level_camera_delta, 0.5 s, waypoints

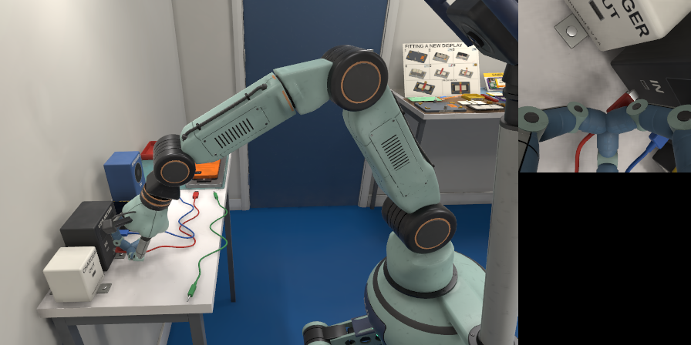R -285 481 555, -50 87 2, -37 -23 90, 0, tips 0 -5 133, 7 5 131, -6 6 134. Base. Camera 516, -1 47 88, 100 2 0

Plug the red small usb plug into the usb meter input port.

R492500498504505499500t500512491i489493490m516488485 B500500500
